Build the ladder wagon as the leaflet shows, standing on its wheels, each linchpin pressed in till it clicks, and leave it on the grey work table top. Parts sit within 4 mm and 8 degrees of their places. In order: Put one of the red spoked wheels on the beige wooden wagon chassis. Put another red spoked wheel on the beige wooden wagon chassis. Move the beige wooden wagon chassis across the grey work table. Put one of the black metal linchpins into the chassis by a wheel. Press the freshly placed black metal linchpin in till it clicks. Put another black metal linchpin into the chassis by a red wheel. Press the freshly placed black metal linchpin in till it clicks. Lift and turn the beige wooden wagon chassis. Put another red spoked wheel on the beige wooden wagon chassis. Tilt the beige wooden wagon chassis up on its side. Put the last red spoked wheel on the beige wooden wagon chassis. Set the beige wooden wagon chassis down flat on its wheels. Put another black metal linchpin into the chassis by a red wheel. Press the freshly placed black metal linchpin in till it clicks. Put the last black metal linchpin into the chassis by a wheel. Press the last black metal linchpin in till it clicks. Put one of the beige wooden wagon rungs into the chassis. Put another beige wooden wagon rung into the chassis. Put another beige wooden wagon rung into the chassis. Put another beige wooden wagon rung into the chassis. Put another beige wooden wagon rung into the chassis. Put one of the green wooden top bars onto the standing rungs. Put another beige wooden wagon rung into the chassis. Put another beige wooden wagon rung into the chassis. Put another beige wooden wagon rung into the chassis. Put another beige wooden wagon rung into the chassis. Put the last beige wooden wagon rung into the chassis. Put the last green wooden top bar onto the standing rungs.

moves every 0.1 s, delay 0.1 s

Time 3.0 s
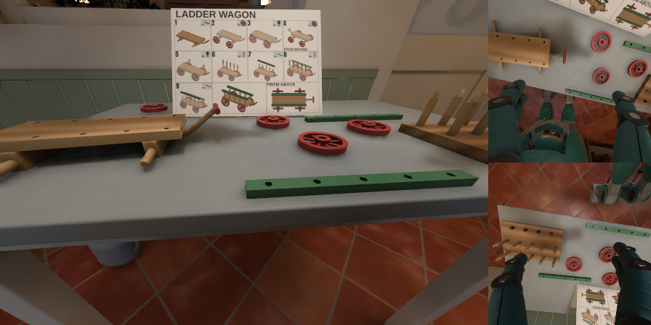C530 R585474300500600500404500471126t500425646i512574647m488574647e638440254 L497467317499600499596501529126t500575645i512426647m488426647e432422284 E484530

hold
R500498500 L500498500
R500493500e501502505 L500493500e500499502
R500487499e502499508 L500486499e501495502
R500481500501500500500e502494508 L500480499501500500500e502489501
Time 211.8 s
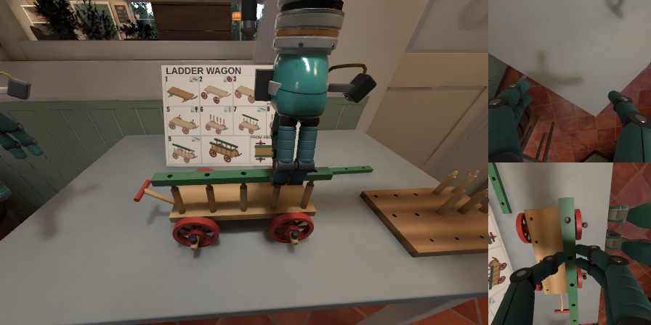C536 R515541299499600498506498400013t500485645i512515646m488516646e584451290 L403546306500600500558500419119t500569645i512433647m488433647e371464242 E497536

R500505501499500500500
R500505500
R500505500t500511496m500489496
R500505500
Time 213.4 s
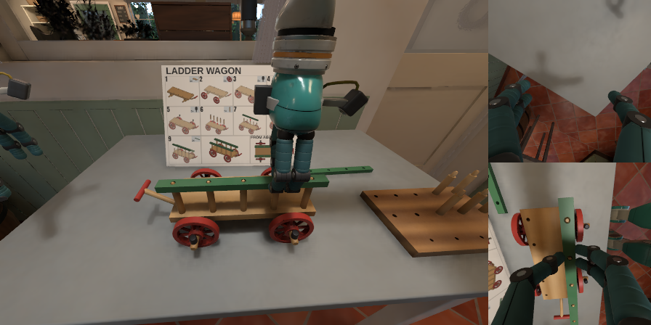C536 R515545300499600497507497400013t500485645i512515646m488515646e583454291 L403546306500600500558500419119t500569645i512433647m488433647e371464242 E497536

Rt500499500i500501500m500501500
Rt500498500i500503500m500503500
Rt500497500i500504500m500504500
Rt500493500i500506500m500506500
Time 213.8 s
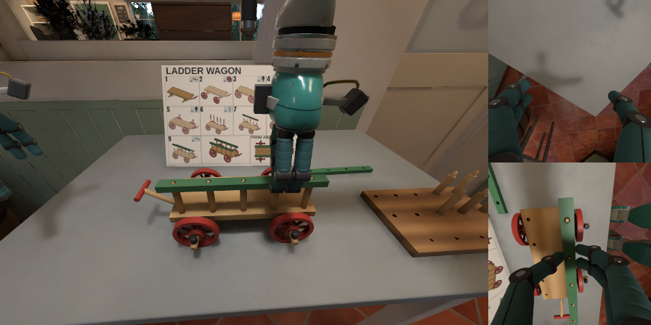C536 R515545300499600497507497400017t500483646i512517646m488517646e583454291 L403546306500600500558500419119t500569645i512433647m488433647e371464242 E497536

hold
hold
R500489500t500504500i500498500m500497500
R503478500500502500500t500503499i500499500m500498500
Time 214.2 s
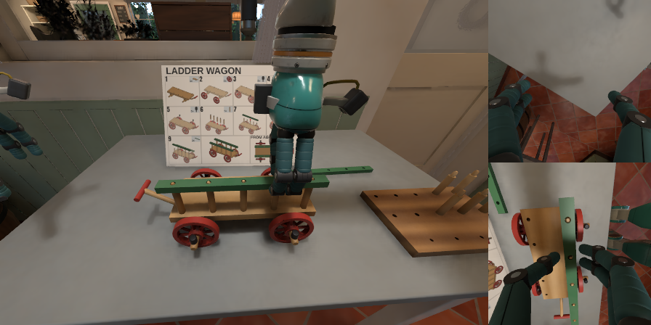C536 R515545300499600497507497400029t500476646i512522646m488522647e583454291 L403546306500600500558500419119t500569645i512433647m488433647e371464242 E497536

R517477501500507500500t500507498i500495499m500495499
R533483502500511500500t500501500i500499500m500499500
R545493503500512500500t500505499i500497499m500497499
R550503504500511499500t500500501i500498501m500498501
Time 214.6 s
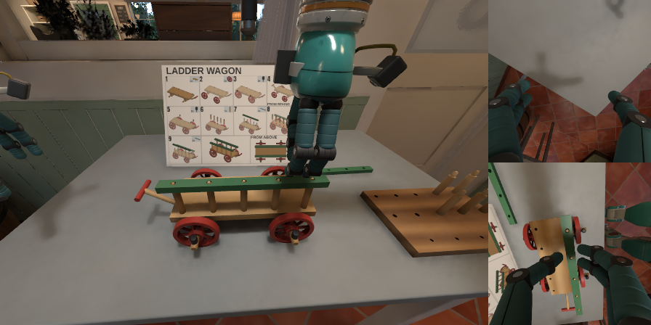C536 R523536300498600497497497400020t500482645i512519646m488519646e592448287 L403546306500600500558500419119t500569645i512433647m488433647e371464242 E497536

R552507504500511499500t500502500i500498500m500498500e538498478
R552506504500511499500t500499501i500499501e536498475
R552506504500511499500e535500473
R552506505501511499500e532500472
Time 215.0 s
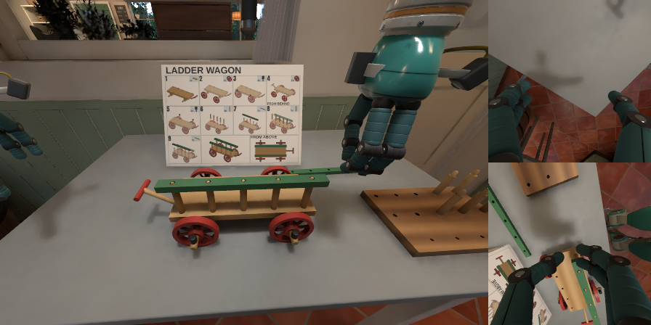C536 R545538302499600498480497402017t500483645i512517646m488517646e609448277 L403546306500600500558500419119t500569645i512433647m488433647e371464242 E497536

R552508504500511499500e529502473
R552506505500511499500e526501472
R552507504500511499500e523501473
R552506504501511499500e520499473
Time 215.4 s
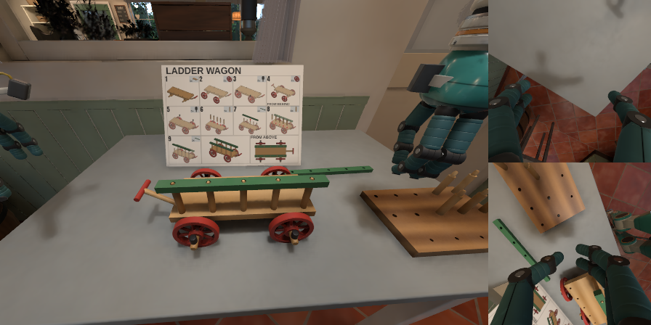C536 R568541304499600498463498407018t500482646i512517647m488517646e622448264 L403546306500600500558500419119t500569645i512433647m488433647e371464242 E497536

R552508503500512499500
R551506505501512499500
R549511504501511499500
R544514504501511500500
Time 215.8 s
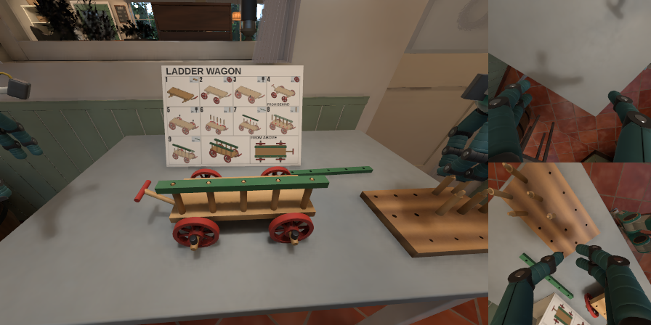C536 R591544306499600499447499415018t500482646i512517647m488517646e630449253 L403546306500600500558500419119t500569645i512433647m488433647e371464242 E497536

R528519502500509500500
R512521501500507499500
R504514500
hold
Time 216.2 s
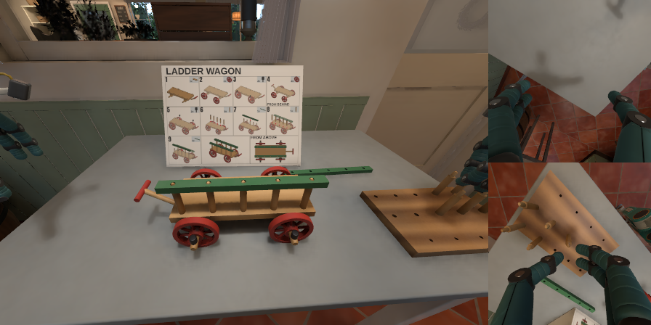C536 R604552308500600499436499423018t500482646i512517647m488517646e632452251 L403546306500600500558500419119t500569645i512433647m488433647e371464242 E497536

hold
hold
R500507501
R499515501501501500500
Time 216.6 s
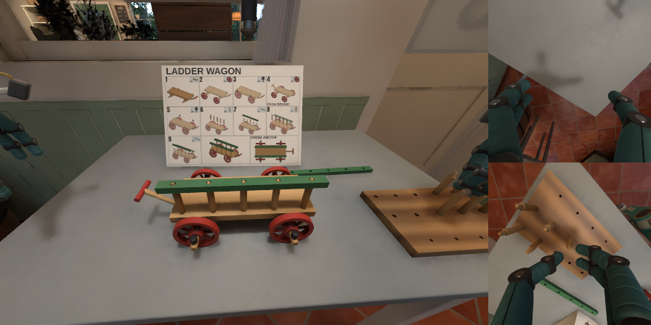C536 R604553308500600500435500424018t500482646i512517647m488517646e632453252 L403546306500600500558500419119t500569645i512433647m488433647e371464242 E497536

R499518500
R500518500500500500500
R500517500
R500514500t500504500i500495500m500497501e496504508
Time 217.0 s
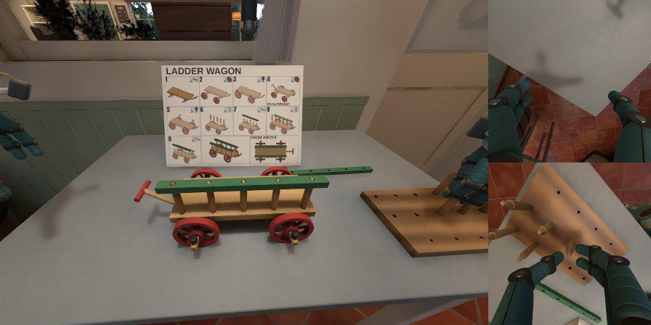C536 R604560308500600500435500424018t500482646i512517647m488517646e631456254 L403546306500600500558500419119t500569645i512433647m488433647e371464242 E497536

R500508500t500505500i500494500m500496501
R500503501t500505500i500494500m500495500
Rt500505500i500494500m500494500
Rt500505500i500494500m500494500
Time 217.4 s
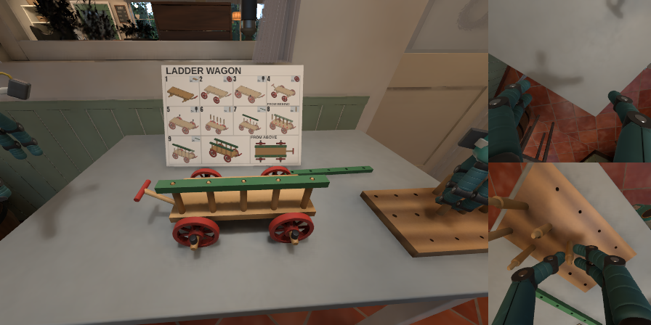C536 R604564308500600500435500424009t500487646i512512647m488514647e630457256 L403546306500600500558500419119t500569645i512433647m488433647e371464242 E497536

Rt500500499i500499499m500494500
Rm500494500
Rt500505498i500494498m500498499
Rt500510497i500491497m500497497
